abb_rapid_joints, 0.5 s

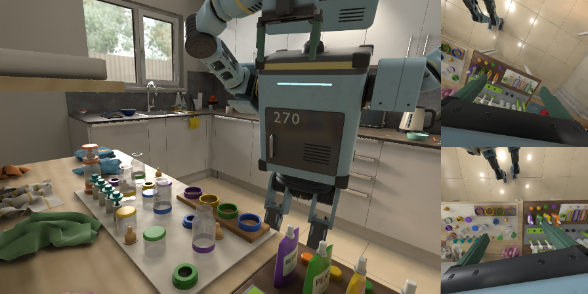R joints 127 7 -68 85 113 -115 88, 365 10 458, 0 0 -100, 0 100 0, 110. L joints 14 131 24 100 135 -100 24, 338 395 475, 0 0 -100, 0 100 0, 110. Torso joints 490. Base. Camera 922 193 380, -82 -52 -25, -54 84 3
T_ROB_R: MoveAbsJ [127.5,6.7,-67.6,85.0,113.3,-115.1,88.2], vmax, fine, tool0;
T_ROB_R: g_MoveTo 110.0;
T_ROB_L: MoveAbsJ [13.8,131.1,23.6,100.4,135.3,-100.0,23.6], vmax, fine, tool0;
T_ROB_L: g_MoveTo 110.0;
Set_torso [489.9];
Set_base [0.0,0.0,0.0];

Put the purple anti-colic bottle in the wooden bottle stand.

T_ROB_R: MoveAbsJ [127.5,6.8,-67.6,85.2,113.3,-115.1,88.2], vmax, fine, tool0;
T_ROB_L: MoveAbsJ [13.8,131.2,23.7,100.4,135.4,-100.0,23.7], vmax, fine, tool0;
Set_base [17.0,34.5,1.4];
